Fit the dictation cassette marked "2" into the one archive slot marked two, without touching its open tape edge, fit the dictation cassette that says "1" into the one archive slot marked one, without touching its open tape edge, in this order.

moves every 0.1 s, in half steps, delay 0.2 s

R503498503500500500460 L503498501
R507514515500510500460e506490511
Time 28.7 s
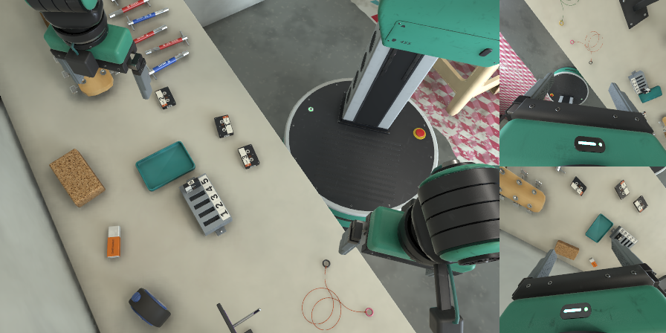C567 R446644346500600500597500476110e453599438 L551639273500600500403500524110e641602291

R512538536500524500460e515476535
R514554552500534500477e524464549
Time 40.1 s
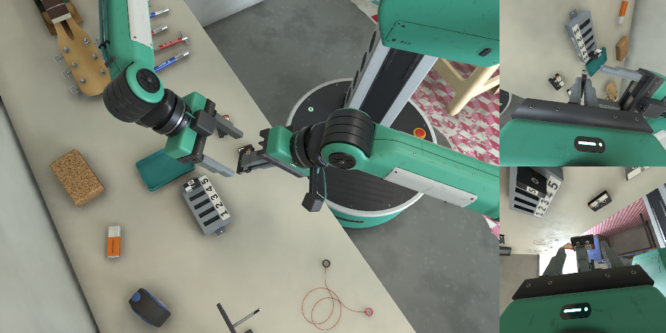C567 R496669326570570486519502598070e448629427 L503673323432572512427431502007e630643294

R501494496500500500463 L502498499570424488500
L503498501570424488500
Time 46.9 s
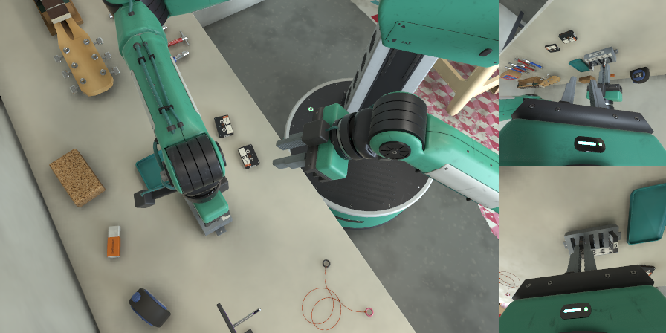C567 R484688305499600500448500585007e451642393 L516658321432572512481499402026e637654294

R502506499500500500503
hold
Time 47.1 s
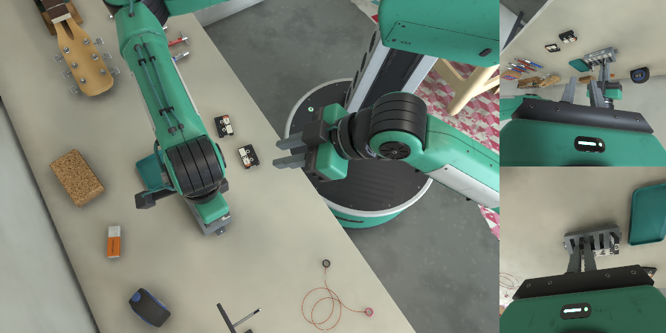C567 R484689305499600500448500585007e451642393 L517658321432572512481499402026e637654294

R503496501
hold
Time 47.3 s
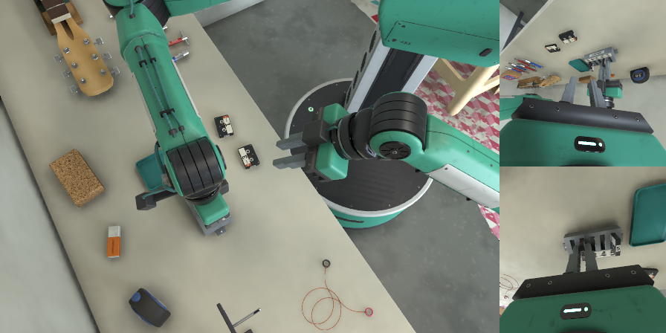C567 R484691305500600500448500585010e451642393 L516658321432572512481499402026e637654294

hold
hold
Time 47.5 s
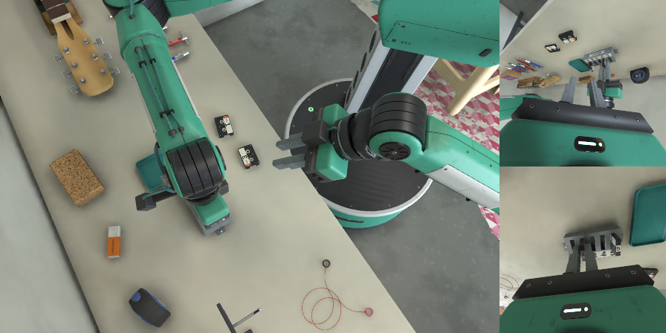C567 R484691305500600500448500585010e451642393 L516659321432572512481499402026e637654294

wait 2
R503482501 L506500500485506500500
R503462503 L510504499471514503500
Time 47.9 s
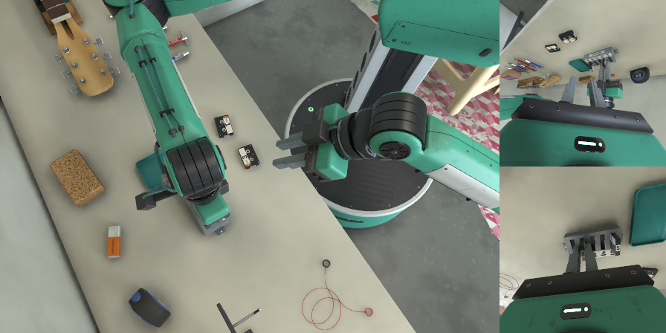C567 R484690305500600500448500585010e451642393 L516658321432572512481499402026e637654294

R505438515498502501500e495474504 L513504500468518504500
R506428532500504500540 L513504500467518502500
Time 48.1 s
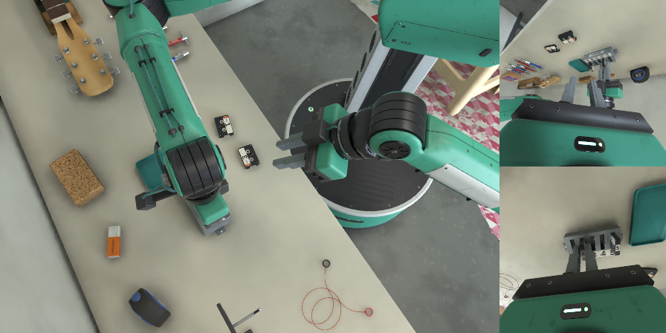C567 R484689305500600500448500585010e451642393 L517659321432573511480495402026e637653294

R506450565500508500540 L511502501467518502500
R509484596500510500540 L511502501467518502500
